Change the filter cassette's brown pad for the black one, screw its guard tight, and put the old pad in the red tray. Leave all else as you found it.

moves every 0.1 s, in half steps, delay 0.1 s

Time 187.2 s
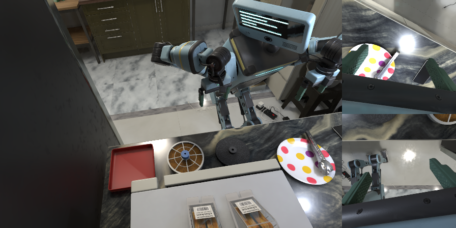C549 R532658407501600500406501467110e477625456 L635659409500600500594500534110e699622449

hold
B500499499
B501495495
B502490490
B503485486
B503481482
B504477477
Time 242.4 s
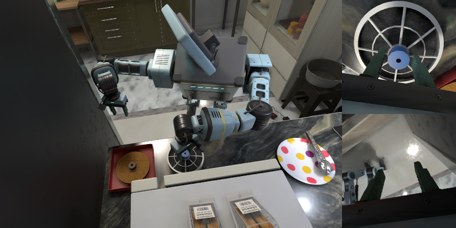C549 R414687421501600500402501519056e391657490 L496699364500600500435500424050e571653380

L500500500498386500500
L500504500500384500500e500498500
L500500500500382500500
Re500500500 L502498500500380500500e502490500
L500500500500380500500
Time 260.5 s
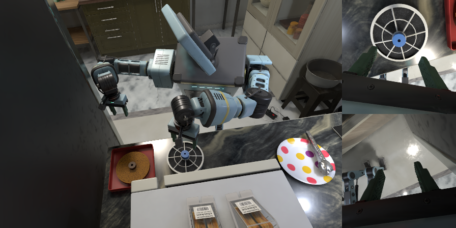C549 R415687421500600500402501519056e391657490 L496675364500600500410500543080e568641385

done
